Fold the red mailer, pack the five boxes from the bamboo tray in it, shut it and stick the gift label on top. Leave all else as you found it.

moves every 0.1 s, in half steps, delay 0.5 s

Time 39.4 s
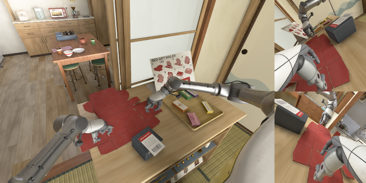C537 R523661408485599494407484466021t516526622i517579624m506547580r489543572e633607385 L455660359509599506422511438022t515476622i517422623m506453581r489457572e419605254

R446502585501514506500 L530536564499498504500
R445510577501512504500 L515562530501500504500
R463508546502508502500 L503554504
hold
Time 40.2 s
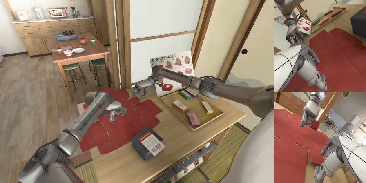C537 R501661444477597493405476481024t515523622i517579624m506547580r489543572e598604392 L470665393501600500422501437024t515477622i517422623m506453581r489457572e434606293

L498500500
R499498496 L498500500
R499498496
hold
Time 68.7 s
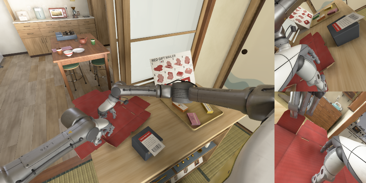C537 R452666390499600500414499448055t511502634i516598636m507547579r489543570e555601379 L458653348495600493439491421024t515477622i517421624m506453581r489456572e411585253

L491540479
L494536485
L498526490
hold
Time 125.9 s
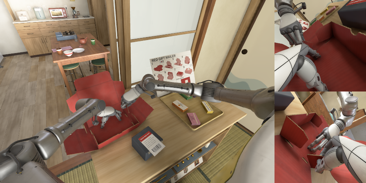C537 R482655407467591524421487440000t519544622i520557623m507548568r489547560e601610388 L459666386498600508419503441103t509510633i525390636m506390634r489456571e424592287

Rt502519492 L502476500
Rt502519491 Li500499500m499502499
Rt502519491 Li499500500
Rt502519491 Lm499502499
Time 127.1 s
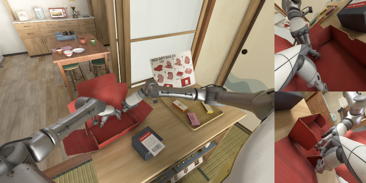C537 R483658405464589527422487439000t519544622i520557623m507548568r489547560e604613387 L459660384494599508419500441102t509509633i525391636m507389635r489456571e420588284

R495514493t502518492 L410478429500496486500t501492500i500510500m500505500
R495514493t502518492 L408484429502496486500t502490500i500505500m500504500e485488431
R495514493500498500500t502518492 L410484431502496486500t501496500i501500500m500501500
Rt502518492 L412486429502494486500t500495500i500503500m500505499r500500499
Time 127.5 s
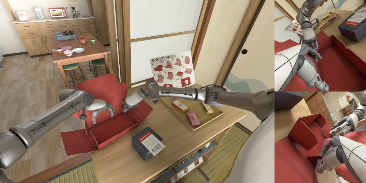C537 R483658405464589527422487439000t519544621i521557623m507548568r489547560e603613387 L448642373498600507421503439079t511498634i525401636m507404635r489456571e412575269

Rt502519492 L415492424500490486500t500499500i500502500m500501500r500500501
Rt502518492i502484491 L425502418502482484500t501497500
Rt502518492 L434512413501474482500t500490499i500504499m500503499r500500499e501494425
Rt502518492 L442520412501470482500t500499500i501500500m500499500r500500499
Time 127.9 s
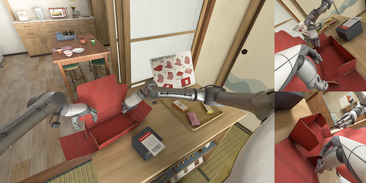C537 R482659403465589527422488439000t519544621i521557623m507548568r489547560e603614386 L433637360506599509423510437063t512490634i525412635m507412635r489456571e409573257

Rt502519492 L448524413501466482500i500499500r500501500
Rt503519492 L454528414501466482500r500500501
Rt503519492 L459524419501468482500t500501500
Rt503519492 L474514447500480488500
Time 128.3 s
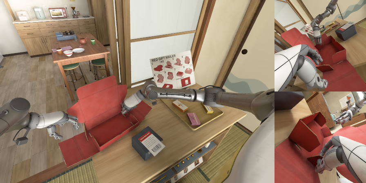C537 R481659403464589527422487438000t519544621i520557623m507548568r489547560e602614386 L414636343517598512432520430056t513486634i525413635m507414635r489456572e408572237

Rt503519492 L491506479499492496500
Rt503519491
Rt503519491
Rt503519492 L502498502
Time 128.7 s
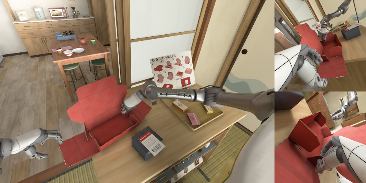C537 R481659403464589527423488438000t519544622i520557623m507548568r489547560e602614386 L405641327525595518450528418055t513485634i526413635m507413635r489457571e409571224

Rt503519492
Rt503519492 L502498502
hold
hold
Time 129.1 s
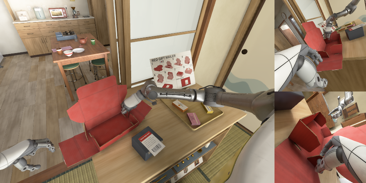C537 R481659403464589527422487438000t519544622i520557623m507548568r489547560e602614386 L402643321528594520460531414055t513485634i525413635m507413635r489456571e411570219

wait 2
L502498502e504528497
Le510550488
Le514566488
Le515566492
L502500500e517568495
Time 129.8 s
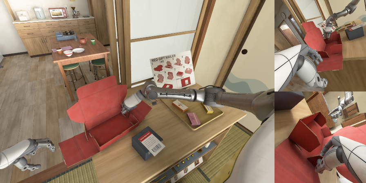C537 R481659403464589527422488438000t519544622i520557623m507548568r489547560e602614386 L402642321528594520459530414055t513485634i525413635m507413635r489456571e411570219

Le520572499
Le523574503
Le517556505
hold
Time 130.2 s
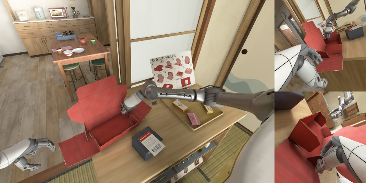C537 R481659403464589527422488438000t519544622i520557623m507548568r489547560e602614386 L402642321528594520459530414055t513485634i525413635m507413635r489456571e413582216

hold
hold
R503506506495500497500 L497498507500502500500t499504500i500497500m500497500
R503502510491502493500 L494498513500504500500t499506500i500494500m500494500
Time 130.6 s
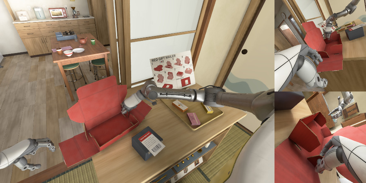C537 R481659403464589527422488438000t519544622i520557623m507548568r489547560e602614386 L402642321528594520459531414055t513485634i525413635m507413635r489456571e417592215

R504500514489502494500 L493498519500504500500i500495500
R504498516489502494500 L493496517500504500500
R506498515491502493500 L498496510
R506496513491504493500
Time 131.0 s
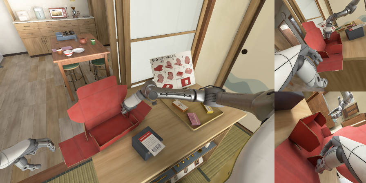C537 R481659403464589527422488438000t519544622i520557623m507548568r489547560e602614386 L402642321528594520459530414055t513485634i525413635m507413635r489456571e418595215

hold
R505500503497502496500
hold
hold
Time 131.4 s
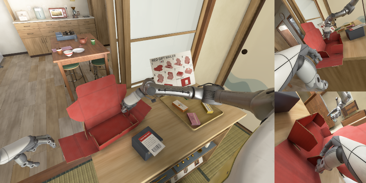C537 R482659405468593521421487440000t519544622i520558623m507548568r489547560e600612388 L400642324529594519457531415066t512490634i525408635m507407635r489456571e417596220

L502536488501496496500
L503574477505494491500
L502594471506492489500
L504588473508494489500
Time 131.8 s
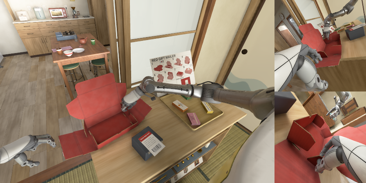C537 R482658406471594518420487441000t519545622i520558623m507548568r489547560e599610389 L400642324529594519457531415067t512491634i525408635m507407635r489456571e416596221

L519564489508496489500
L534532509508496489500
L540490522507498491500e507510503
L538460524
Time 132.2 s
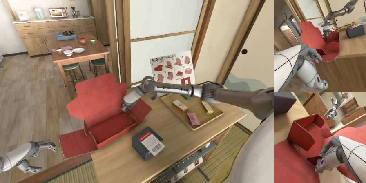C537 R482658406471594518420487441000t519545622i520558623m507548568r489547560e599610389 L400652322532592522460534415067t512491634i525408635m507407635r489456571e419600220

L538444524502500498500
R504504499 L540444526
R504506497502498502500 L545452530
R505508495505498503500 L550460533500498500500i501498500
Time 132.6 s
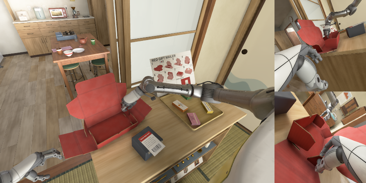C537 R482658406471594518420487441000t519545622i520558623m507548568r489547560e599610389 L404663321539588529467542416067t512491634i525408635m507407635r489456571e424610219

R507510495507498505500 L554466534498496498500
R505510495507496505500 L556472536498494498500i501498500e492488503
R503510495507496505500 L560484535497490496500
R503510495507496505500 L562494537495488497500
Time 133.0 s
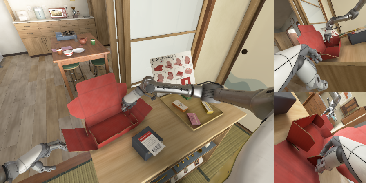C537 R482658406471594519420487441000t519544622i520558623m507548568r489547560e599610389 L413651327540587530467544416066t512491634i525408635m507407635r489456571e423607217

R505510493507496505500 L562502535493486495500i500499500
R505510495507498505500 L558504534493486495500
R503508495 L538504521
R503508495500498500500 L517500507500496500500
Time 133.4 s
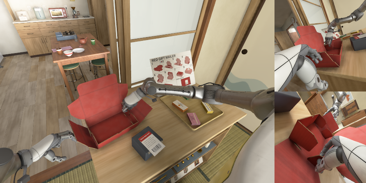C537 R483659405468592522422487439000t519544622i520558623m507548568r489547560e601611388 L422646334540587529471543414067t512491634i526407635m507407635r489456571e422605217

hold
R502506498 Li500499500
hold
hold
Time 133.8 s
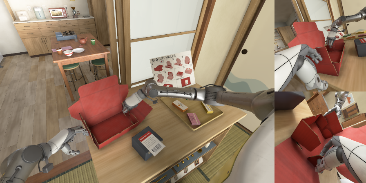C537 R483659405464589526423487437000t519544622i520558623m507548568r489547560e603613387 L434647341541587529480539410067t512491634i526407635m507407635r489456571e421604218

L517498505492490501500
L532496509484478504500
L540494508479466507500
L541492506477460510500
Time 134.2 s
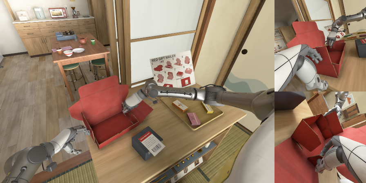C537 R483660404464590526423488437000t519544622i520558623m507548568r489547560e603613387 L435647341540587530481539410067t512491634i526407635m507407635r489456571e421605218

L543492505474450512500i500497501
L540490508472442514500i500494501
L538492510474436518500
Rt504519490 L536494513479434521500i501495500
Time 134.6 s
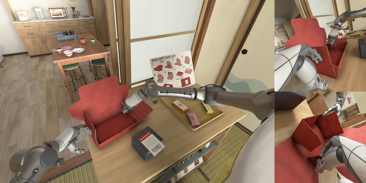C537 R483660404464590526423488437000t519544622i520558623m507548568r489547560e603613387 L438647342536589527490532406066t512491634i525409635m507407635r489456571e420602218

L538498512484432525500i502494499
L538502512488434528500
L534508511503444532500i503495499
L528516510518460538500
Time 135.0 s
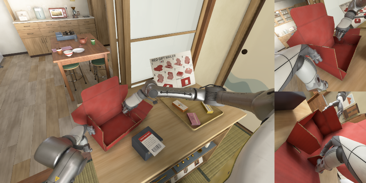C537 R483660404464590526423488437000t519544622i520558623m507548568r489547560e603613387 L445646343518597518528513405066t512491634i524410636m507407635r489456571e428618224

L519514503519478530500i503497500
L512508502i503498500
L504502501
Li502500500
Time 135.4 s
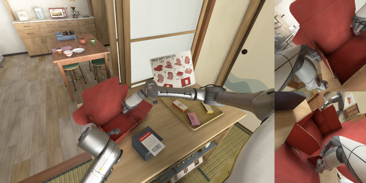C537 R483660404464590526423488437000t519544622i520558623m507548568r489547560e603613387 L450646345496599514563514423068t512491634i524407635m507407635r489456571e438631238

Lt500501500i503499500m500499500
L504488499t499505500i503495500m500495500
L503474495500500500500t499508500i503490500m500492500e490492512
L506462497500502500500t498511500i502487500m500489500
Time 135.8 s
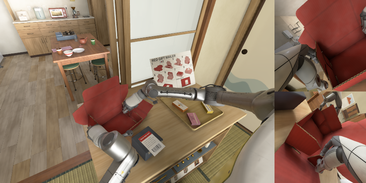C537 R483660404464590526423488437000t519544622i520558623m507548568r489547560e603613387 L452648345477595522570531435068t512491634i525405635m507407635r489456571e447639243

L510458500t498510500i501487499m500490500
L517464505498504500500i500489498
L524472511
L526486512i499496499
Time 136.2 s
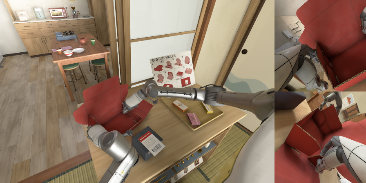C537 R483660404464590526423487437000t519544622i520558623m507548568r489547560e603613387 L452646345478595522570531435077t511495634i527401635m507403635r489456571e446638244

L526500510i500499500
L524508511500498500500i500501501
L524512509i501504502
L517508505500498500500i501505502
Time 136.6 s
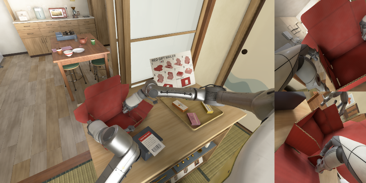C537 R483660405464590526423487437000t519544622i520558623m507548568r489547560e603613387 L455639346478595522568531434098t509505634i527388634m507393635r489456571e446638249

L509504503i503503501
hold
L502502500500502500500i503500499
L502500500i503501500
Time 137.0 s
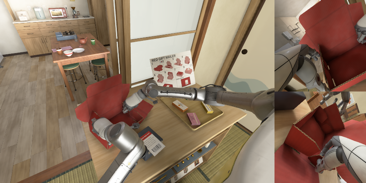C537 R483660404464590526423487437000t519544622i520558623m507548568r489547560e603613387 L459639348478595521569531435099t509505634i525386634m507393635r489456571e448639253

L502500500t500502500m500497500
L499504494t499505499i503501501m500495500e491494491
L494512487i503500500
L494516487i503498500
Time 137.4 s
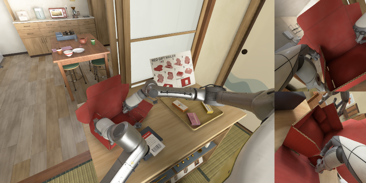C537 R483660404464590526423487437000t519544622i520558623m507548568r489547560e603613387 L461640349477595521570531436097t509505634i524390635m507393635r489456571e450640254

L498518490500502500500i503497499
L506516497498500498500
L511512504498498498500
L513510508497496496500
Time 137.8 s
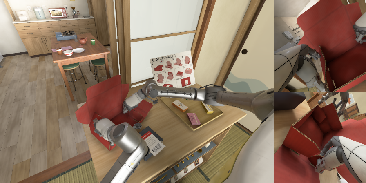C537 R483660404464590526423487437000t519544622i520558623m507548568r489547560e603613387 L460641348477595521570531436103t509509633i526390636m507389635r489456571e449640252

L511512508495494497500
L509514505495492497500i501502501
L508514501495490497500
L505516495497488496500i500504501
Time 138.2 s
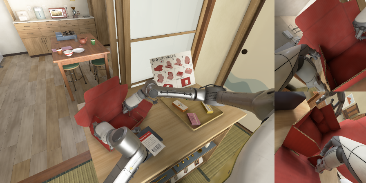C537 R483660404464590526423488437000t519544622i520558623m507548568r489547560e603613387 L460644347478595521570530436104t509510633i527387634m507388635r489456571e450641250

L503516493497488496500i500506502
L501514494498492498500i499507502
L499508496498496498500i499508503
Li499509503
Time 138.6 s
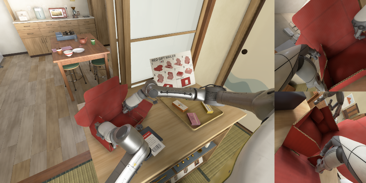C537 R483660404464590526423487437000t519544622i520558623m507548568r489547560e603613387 L462646348478596518574528439104t509510633i527384634m507388635r489456571e453642253

Li500509503
Lt500497501m500501500
L492504503498502498500t501494501i500509502m500505500
L481504511498506500500t501493501i500511502m500508500e478488501
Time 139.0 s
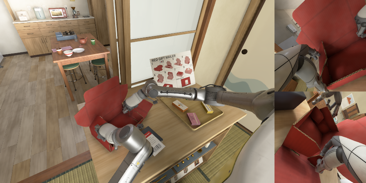C537 R483660404464590526423487437000t519544622i520558623m507548568r489547560e603613387 L463648347478596517578527444104t509510633i526384633m507388635r489456571e456644254

L472504514498508500500t500498500i500508501m500505500
L466504513498510500500t500502500i501506500m500505500
L465504511500512500500i501505500m500504500
L467504511500514500500t500495501i501502501m500502500
L470504513500512500500t501482502i501507502m500506500r500500498
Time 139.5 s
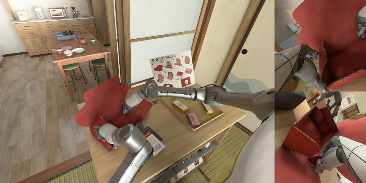C537 R483660404464590526423487437000t519544622i520558623m507548568r489547560e603613387 L462648347478596517578527444103t509508634i525386634m507390635r489456571e456644254

L470504513500512500500t501471502i501513502m499510500r500500497
L474504512500512500500t501469501i500516502m499512500r500500497
L475504510500512500500t500473499i500517501m500511499r500500497
L483502509t500480498i501516500r500500497
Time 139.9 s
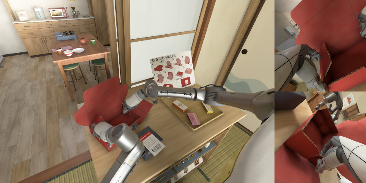C537 R483660404464590526423487437000t519544622i520558623m507548568r489547560e603613387 L456648350478596518574528439097t509509633i524394635m507397635r489456571e451641252

L492502503500504500500t499490498i502512500m500502500r500500497
L500502502t499496498r500500497
Lt499498498r500499497
Lt499497499i501511500m500502500
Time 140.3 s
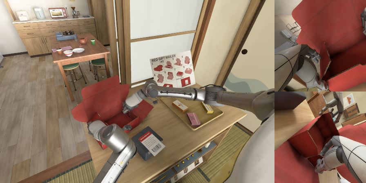C537 R483660405464590526423488437000t519544622i520558624m507548568r489547560e603613387 L450649353479596520569529434074t511492636i524397636m506407635r489456569e446638249

L498500500502494502500t499498500i501509500m500501500r500500499e501500508
L493494497505482505500t499502500i502506500m500497500r500501504e510506515
L497492494510486511500t499505500i502502500m500493501r500501506
L505492493513496516500t499505500i502499500r500501506
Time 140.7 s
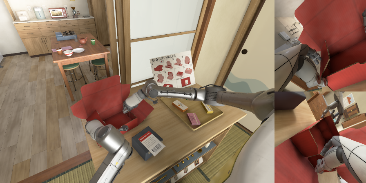C537 R483660405464590526423488437000t518543622i520558624m507548568r489547560e603613387 L447649354479595522567531432061t513485635i523403636m506412635r489456565e444637247

L509494493517506520500m500496500r500500505
L511494494519512521500t500502499
L512500498514518514500t500501499
L510508502505522505500t500499500m500502500e476482473
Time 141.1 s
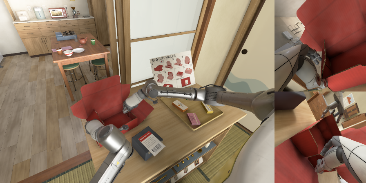C537 R483660405464590526423488437000t518543622i520558624m507548568r489547560e603613387 L447648354476594523570533437062t512488634i524407636m506413635r489456564e445637249

L507512507498522498500t500493501i500503500m500504500r500500498
L505514509493518493500t500492501r500500497
L503518510490510489500t500492500i500504500m500503500r500500497
L502522510488504490500t500496500r500500497
